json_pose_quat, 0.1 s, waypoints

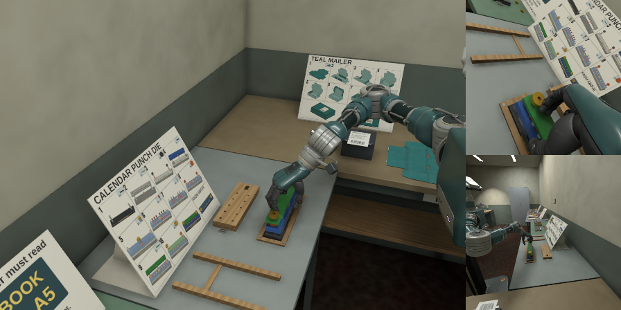R 477 -144 886, 1 0 -100, 92 38 1, 44, tips 15 17 125, 21 75 125, 7 77 125, -10 40 66, -21 39 59. Base. Camera 457 886 1632, 15 -86 -49, -99 -17 0
{"arm": {"position": [0.477, -0.144, 0.886], "rotation": [0.003, 0.555, 0.832, 0.002], "gripper": 0.044, "thumb": [0.015, 0.017, 0.125], "index": [0.021, 0.075, 0.125], "middle": [0.007, 0.077, 0.125], "ring": [-0.010, 0.040, 0.066], "little": [-0.021, 0.039, 0.059]}, "base": [0.000, 0.000, 0.000]}

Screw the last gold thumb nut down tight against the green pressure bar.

{"arm": {"position": [0.465, -0.124, 0.886], "rotation": [-0.001, 0.551, 0.834, 0.001], "gripper": 0.043, "thumb": [0.015, 0.016, 0.125], "index": [0.023, 0.072, 0.125]}}
